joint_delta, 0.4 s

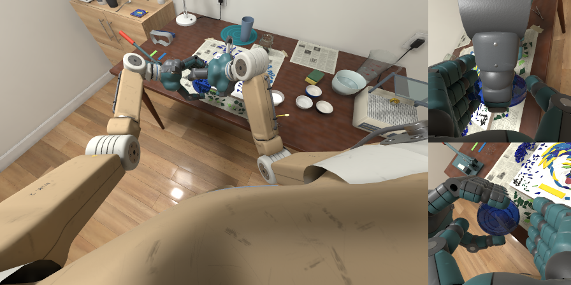R joints 17 5 122 18 -89 116, 588 -154 177, 68 29 -67, -4 -90 -43, 112, tips 0 -71 180, 43 67 183, 14 67 183, -14 67 183, -43 67 183. L joints 48 -2 55 66 -83 -28, 618 -131 149, -4 -90 -44, -74 32 -59, 84, tips 0 60 180, 43 -50 184, 14 -50 184, -14 -50 184, -43 -50 184. Torso joints 485. Camera 88 -21 612, 42 -14 -90, -31 -95 0

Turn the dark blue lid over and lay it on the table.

R506485453488537482501t500500500i500500500m500500500r500500500l500500500 L500500501500500501485t500491500i500504500m500505500r500504500l500504500
